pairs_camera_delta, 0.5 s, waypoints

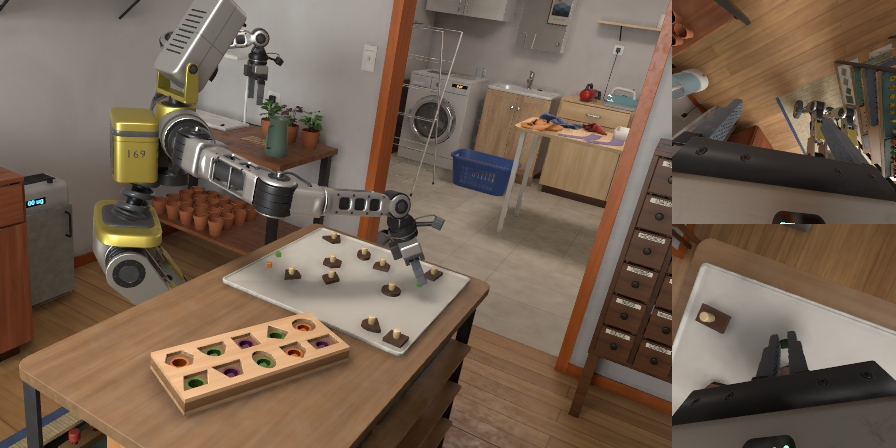R 208 133 1473, 35 86 37, 6 38 -92, 12. L -287 -447 2130, -13 92 36, 37 39 -84, 110. Base. Camera 690, 13 -92 -36

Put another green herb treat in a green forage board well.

R: position x=-64 y=-23 z=-74 rotation rx=+1.2 ry=-6.7 rz=-2.6 grip=-12 | L: position x=+1 y=+0 z=+0 | base forward=+0 left=+0 turn_left=+0.0
